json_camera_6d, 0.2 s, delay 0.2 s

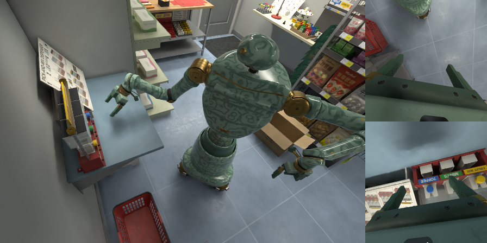R -415 -81 1020, -70 65 28, 45 72 -53, 110. L 519 281 902, -11 63 77, 99 12 4, 110. Base. Camera 1680, 10 -63 -77
{"right": {"position": [-0.415, -0.081, 1.020], "rotation": [0.549, 0.247, 0.799, 0.453, 0.715, -0.532], "gripper": 0.110}, "left": {"position": [0.519, 0.281, 0.902], "rotation": [0.066, -0.768, 0.637, 0.992, 0.121, 0.044], "gripper": 0.110}, "base": [0.000, 0.000, 0.000]}

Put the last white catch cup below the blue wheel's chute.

{"done": true}
